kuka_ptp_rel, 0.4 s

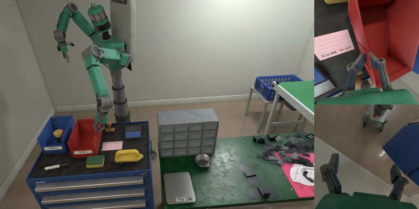R joints 153 16 47 114 -35 -62 58, 386 -111 524, 0 0 -100, 0 100 0, 116. L joints 121 27 -54 84 -111 60 -36, 418 709 314, 32 -17 -93, 82 -44 36, 4. Torso joints 472. Base. Camera 620 1801 1145, -43 -73 -53, -85 52 -4

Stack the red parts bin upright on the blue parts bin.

R: PTP_REL {A1 0.11, A2 0.19, A3 -0.07, A4 0.22, A5 -0.06, A6 0.07, A7 -0.01}
L: PTP_REL {A1 4.26, A2 -2.70, A3 -4.66, A4 1.16, A5 -2.40, A6 3.90, A7 2.07}
L: GRIP(0.3)
